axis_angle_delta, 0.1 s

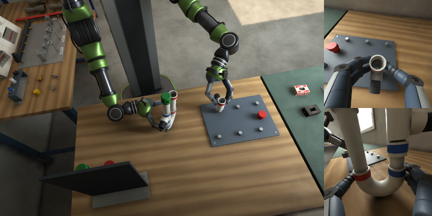R 519 -30 51, 69 71 -11, 72 -70 -1, 96, tips 0 -54 145, 12 60 146, -12 59 146. L 554 194 82, 75 -14 -64, -19 -98 -1, 27, tips 0 22 145, 12 -22 146, -12 -22 147. Base. Camera 890 -160 810, -48 13 -87, 38 92 -7

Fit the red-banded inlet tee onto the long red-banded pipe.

right position: -0.1 0.0 -0.1; rotation: 0.35 0.94 -0.06 0.1; gripper: 8.2; thumb: 0.0 4.0 -0.5; index: 0.0 -3.9 -0.1; middle: 0.0 -3.4 -0.2
left position: -1.2 -2.0 4.4; rotation: 0.00 0.12 -0.99 4.9; gripper: 1.2; thumb: 0.0 -1.9 -0.8; index: 0.0 1.7 -0.6; middle: 0.0 1.7 -0.6
